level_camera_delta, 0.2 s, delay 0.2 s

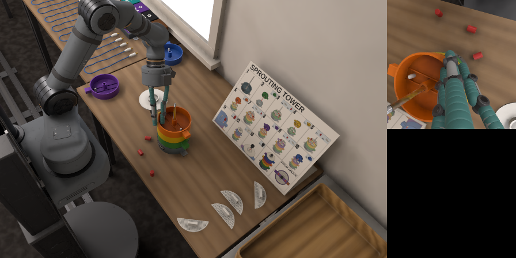R -61 960 747, 5 85 -53, -99 -2 -12, 22. Base. Camera 1092, 6 80 60, 100 -8 0

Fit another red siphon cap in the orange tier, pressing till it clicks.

R500492500 B500500500
